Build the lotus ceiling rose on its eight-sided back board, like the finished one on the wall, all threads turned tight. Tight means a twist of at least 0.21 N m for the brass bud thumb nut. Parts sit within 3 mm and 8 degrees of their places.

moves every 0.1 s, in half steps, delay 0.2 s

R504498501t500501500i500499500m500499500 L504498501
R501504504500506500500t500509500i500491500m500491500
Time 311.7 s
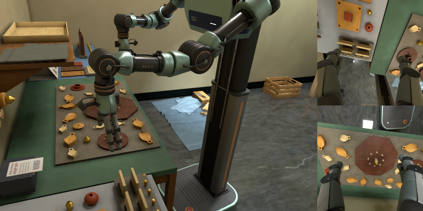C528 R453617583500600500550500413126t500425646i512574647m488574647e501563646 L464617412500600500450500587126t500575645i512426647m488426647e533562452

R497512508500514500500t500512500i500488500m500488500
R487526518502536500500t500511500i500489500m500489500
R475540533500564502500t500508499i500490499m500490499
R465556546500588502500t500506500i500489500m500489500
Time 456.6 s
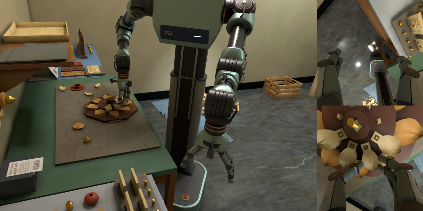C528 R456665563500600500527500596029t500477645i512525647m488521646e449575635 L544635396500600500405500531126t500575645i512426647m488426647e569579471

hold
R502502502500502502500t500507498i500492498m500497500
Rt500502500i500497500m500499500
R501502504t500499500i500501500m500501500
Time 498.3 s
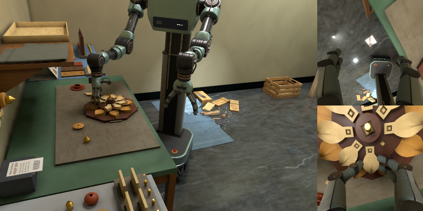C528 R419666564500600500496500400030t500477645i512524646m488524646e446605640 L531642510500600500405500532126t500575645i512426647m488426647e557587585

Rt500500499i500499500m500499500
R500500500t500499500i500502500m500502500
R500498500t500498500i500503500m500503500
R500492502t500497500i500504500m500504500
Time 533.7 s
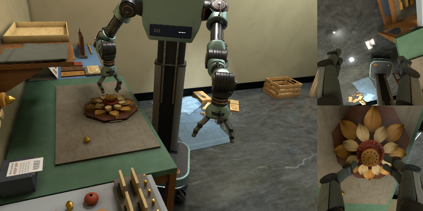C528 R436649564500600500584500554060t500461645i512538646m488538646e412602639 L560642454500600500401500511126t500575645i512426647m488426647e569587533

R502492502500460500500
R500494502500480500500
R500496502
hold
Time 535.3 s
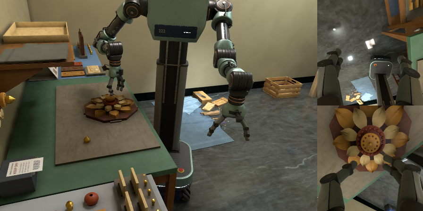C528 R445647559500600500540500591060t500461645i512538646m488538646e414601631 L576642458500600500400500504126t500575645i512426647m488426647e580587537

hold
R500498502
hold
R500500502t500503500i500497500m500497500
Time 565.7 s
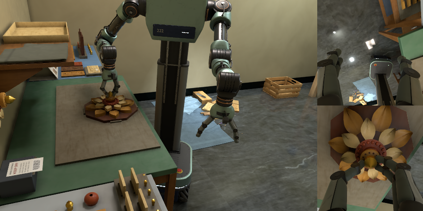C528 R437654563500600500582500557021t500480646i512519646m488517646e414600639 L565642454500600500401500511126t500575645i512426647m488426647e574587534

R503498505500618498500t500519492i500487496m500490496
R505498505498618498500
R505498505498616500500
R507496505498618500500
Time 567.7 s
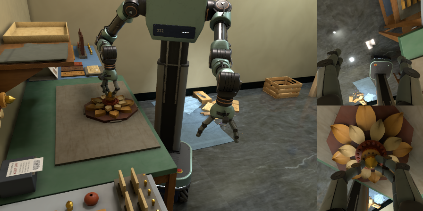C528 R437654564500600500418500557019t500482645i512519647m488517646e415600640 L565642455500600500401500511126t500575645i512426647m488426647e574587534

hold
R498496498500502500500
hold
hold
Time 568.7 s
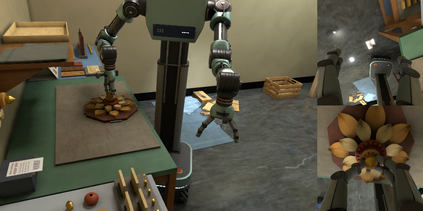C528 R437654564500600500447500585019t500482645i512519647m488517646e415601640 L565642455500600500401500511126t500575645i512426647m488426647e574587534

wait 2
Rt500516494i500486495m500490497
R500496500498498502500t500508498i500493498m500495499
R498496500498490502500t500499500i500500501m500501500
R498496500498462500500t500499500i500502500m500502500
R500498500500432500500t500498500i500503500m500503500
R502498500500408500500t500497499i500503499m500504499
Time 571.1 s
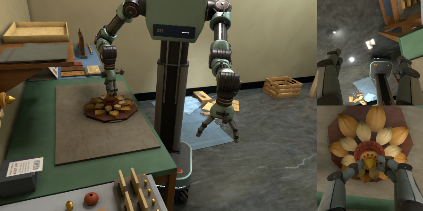C528 R437654564500600499556500417031t500476645i512524647m488523646e413599640 L565642455500600500401500511126t500575645i512426647m488426647e574587534

R502498502500386500500
R502498500502384500500
R500498500502384502500
R500498500500384500500
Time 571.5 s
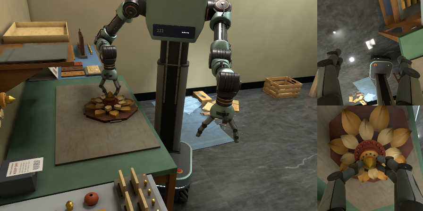C528 R437654563500600499600500500031t500476645i512524647m488523646e413599640 L565642455500600500401500511126t500575645i512426647m488426647e574587534

R502498502500382500500
R502498502500382500500
R502498502500386502500
R502498502500398502500
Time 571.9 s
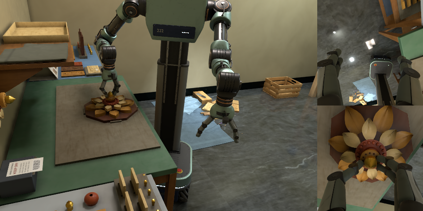C528 R436654563500600500573500569031t500476645i512524647m488523646e414600640 L565642455500600500401500511126t500575645i512426647m488426647e574587534

R504498503502416500500
R502498502500452500500
hold
R502498502500498500500
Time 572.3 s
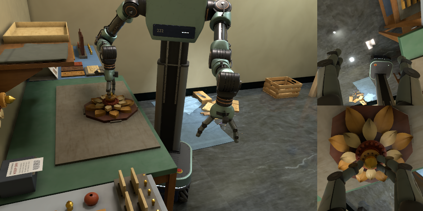C528 R437654563500600500494500600031t500476645i512524647m488523646e415601640 L565642455500600500401500511126t500575645i512426647m488426647e574587534

hold
hold
R500498502500502500500t500504500i500495500m500497501
R500498502500508500500t500505500i500494500m500496501
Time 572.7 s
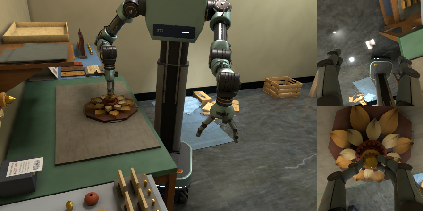C528 R437654563500600499487500599031t500476645i512524647m488523646e414600640 L565642455500600500401500511126t500575645i512426647m488426647e574587534

R500498502500536500500i500494500m500496500
R500498502500568500500t500505500i500499499m500494500
R502498502498594500500t500501500i500498499m500499500
R502498502498606500500t500507498i500493498m500495499
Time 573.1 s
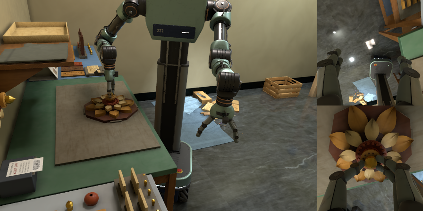C528 R437654563500600500499500600024t500480645i512520647m488520647e414600640 L565642455500600500401500511126t500575645i512426647m488426647e574587534

R500498502500614500500t500511496i500488497m500492497
R500498502500616500500t500508497i500493498m500495498
R499498504500618500500t500509496i500492498m500495498
R501498504498620500500t500511496i500491497m500494498
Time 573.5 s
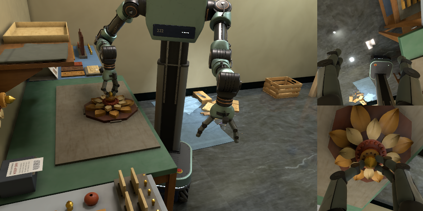C528 R437654563500600500568501573021t500480646i512519647m488517646e414600640 L565642455500600500401500511126t500575645i512426647m488426647e574587534

R501498504498616500500t500513495i500490497
R503498505498618500500t500515494i500489496m500492497
R503498505500618498500t500516493i500488495m500491496
R505496505500616498500t500517493i500487496
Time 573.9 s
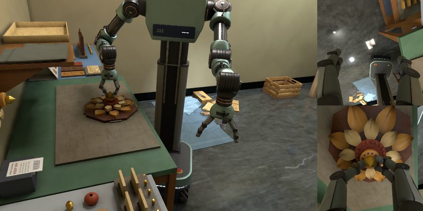C528 R436654563499600499600501495020t500480645i512518647m488516646e414600640 L565642455500600500401500511126t500575645i512426647m488426647e574587534

R505496505498616500500
R508496503498618500500
R508496503498616500500
R508496501498616498500
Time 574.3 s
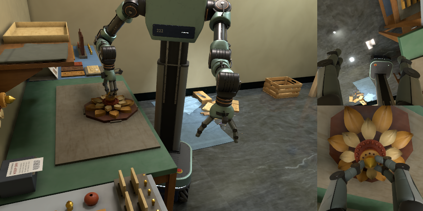C528 R436654563499600500560500420019t500481645i512518646m488516646e413600640 L564642455500600500401500511126t500575645i512426647m488426647e574587534

R508496501498616498500
R508496499498616500500
R508496499498614500500
R508496497498618500500
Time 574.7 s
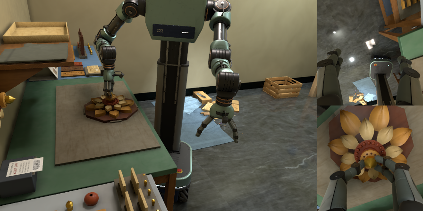C528 R436654564499600500476500403019t500481645i512518647m488516646e413599640 L564642455500600500401500511126t500575645i512426647m488426647e574587534

R506496497498614500500
R506496497496618499500
R505496495496616499500
R503496494498616500500
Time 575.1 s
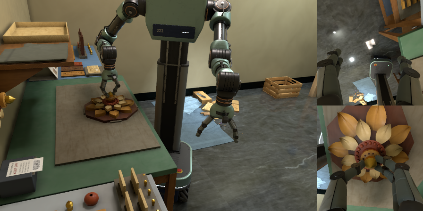C528 R436654564499600500411499455019t500481645i512519647m488516646e415601640 L565642455500600500401500511126t500575645i512426647m488426647e574587534

R503496494498616500500
R503496496498614500500
R501496496498604500500
R501496496498584500500
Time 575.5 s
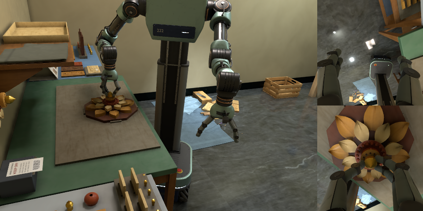C528 R437654564499600500407499538019t500481645i512519647m488516646e415601640 L565642455500600500401500511126t500575645i512426647m488426647e574587534

R500496498498548500500
R500496498498518500500
Ri500485495m500490497
hold
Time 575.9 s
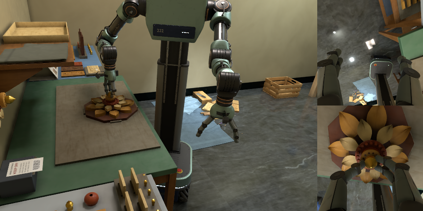C528 R437654564500600500446500584019t500482645i512519647m488517646e415601640 L565642455500600500401500511126t500575645i512426647m488426647e574587534

R500498502500500500500
hold
hold
hold
R500498502500500500500
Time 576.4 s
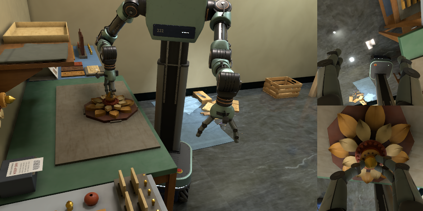C528 R437654564500600500448500585019t500482645i512519647m488516646e415601640 L565642455500600500401500511126t500575645i512426647m488426647e574587534

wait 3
Rt500515494i500486495m500491497
R500496500498498500500t500507498i500493498m500496499
R500496498498490500500t500499500i500500501m500501500
R500496498498462500500t500498500i500502500m500502500
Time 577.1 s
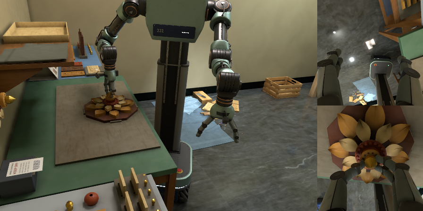C528 R437654564500600500448500585019t500481645i512519647m488516646e415601640 L565642455500600500401500511126t500575645i512426647m488426647e574587534

R500496500500430500500t500497500i500503500m500503500
R500498500500406500500t500497500i500503499m500503500
R502498500500394500500
R502498502500390502500m500501500
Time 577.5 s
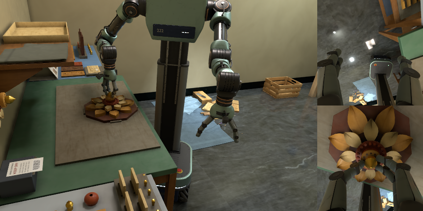C528 R437654563500600500420500560025t500479645i512522647m488520647e414600640 L565642455500600500401500511126t500575645i512426647m488426647e574587534

R502498502500388502500
R501498504500384500500
R501498504502386500500
R502498502502386500500m500501500
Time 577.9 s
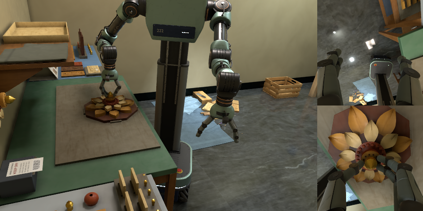C528 R437654563499600499402499482029t500477645i512524647m488522647e415601640 L565642455500600500401500511126t500575645i512426647m488426647e574587534

R500498502500386500500t500499500
R500498502500388500500
R500498502500384500500m500501500
R500498502500388502500
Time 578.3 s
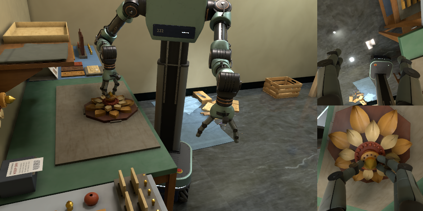C528 R437654564500600500449499414030t500476645i512524647m488522647e414600640 L565642455500600500401500511126t500575645i512426647m488426647e574587534

R500498502500388502500
R500498502502386500500
R500498502502386500500
R500498500500386500500i500499500
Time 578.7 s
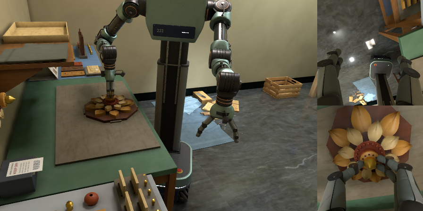C528 R437654564499600499520499402031t500476645i512524647m488523647e414600640 L565642455500600500401500511126t500575645i512426647m488426647e574587534

R500498500500386500500
R500498502500386502500
R502498502500386502500
R502498502500386500500
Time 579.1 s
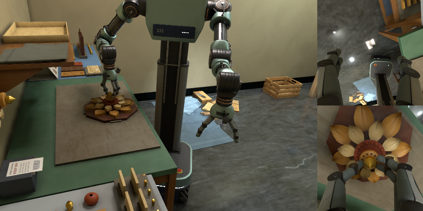C528 R436654563500600500592500460030t500476645i512523647m488523647e413599640 L565642455500600500401500511126t500575645i512426647m488426647e574587534

R502498500502386500500
R500498500502388502500
R502498500500386502500
R502498502500388500500
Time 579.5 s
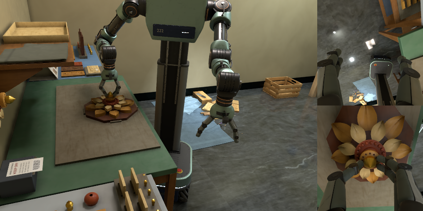C528 R437654563500600500590500543030t500476645i512523647m488523647e414600640 L565642455500600500401500511126t500575645i512426647m488426647e574587534

R502498502500396500500
R502498502500414500500
R502498502500446500500
R502498502500480500500
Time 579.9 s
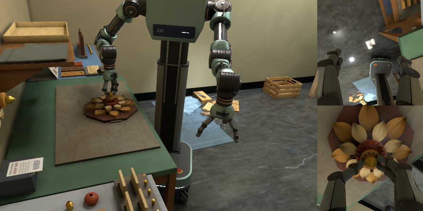C528 R437654563500600499533501594030t500476645i512523647m488523647e414600640 L565642455500600500401500511126t500575645i512426647m488426647e574587534

hold
hold
R500498502500502502500t500503500i500496500m500496500
R500498502500510500500t500505500i500494500m500495500
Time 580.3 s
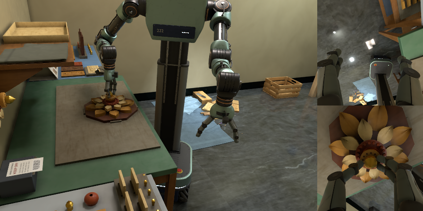C528 R437654563500600499518501598030t500476645i512523647m488523647e414600640 L565642455500600500401500511126t500575645i512426647m488426647e574587534

R502498502500548500500m500495500
R500498502500588500500t500505500i500499500m500495500
R500498502498606500500t500504499i500496499m500497499
R500498502498612500500t500514495i500489496m500490496
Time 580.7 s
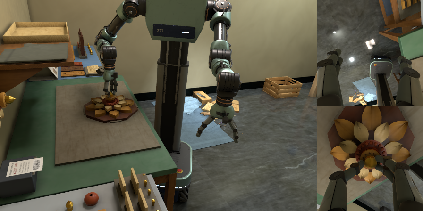C528 R437654563499600500541501591023t500479646i512519647m488519647e414600640 L565642455500600500401500511126t500575645i512426647m488426647e574587534

R501498504500612500500t500522490i500481493m500484493
R501498504500610500500t500519492i500485494m500487495
R501498504498612500500
R503496505498610500500t500520491i500484494m500487495
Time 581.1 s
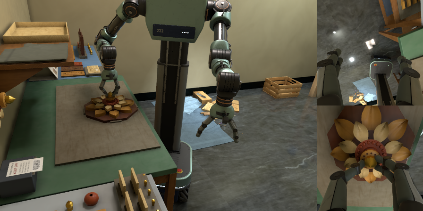C528 R436654563499600500591501542020t500480645i512518647m488517646e414600640 L565642455500600500401500511126t500575645i512426647m488426647e574587534

R503496505498612498500t500523489i500482493m500485494
R505496505498612498500t500524489
R505496505500610498500m500485494
R506496503500610498500
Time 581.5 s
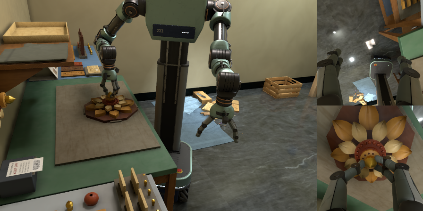C528 R436654563499600499587500451019t500481645i512518647m488516646e413599640 L564642455500600500401500511126t500575645i512426647m488426647e574587534

R508496503498612500500
R508496501498606500500
R508496501498588500500
R508496499498566500500
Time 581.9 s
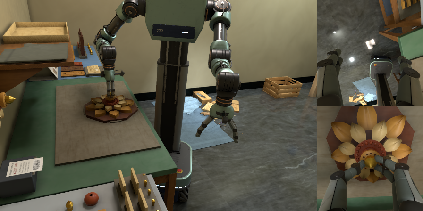C528 R436654564499600500523500403019t500481645i512518647m488516646e413599640 L564642455500600500401500511126t500575645i512426647m488426647e574587534

R508496499498564500500
R506496499498570498500
R506496499498572498500
R506496497498574500500
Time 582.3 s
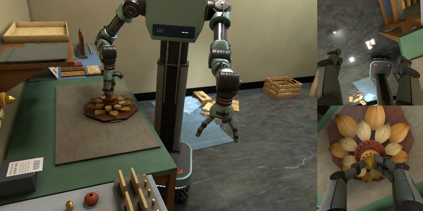C528 R436654564499600500470500405019t500481645i512518647m488516646e414600640 L564642455500600500401500511126t500575645i512426647m488426647e574587534

R506496497498574500500
R506496497498576500500
R505496497498574500500
R505496497498572500500
